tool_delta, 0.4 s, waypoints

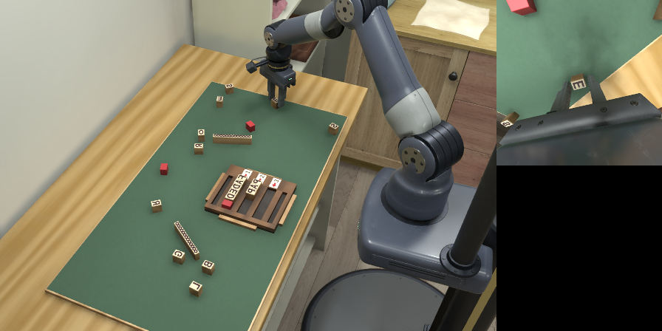R 93 1040 1357, 0 100 0, -62 0 78, 35. Base. Camera 1079, 0 70 72, 100 -1 0

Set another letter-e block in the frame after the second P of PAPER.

R500500500500500500477 B500500500
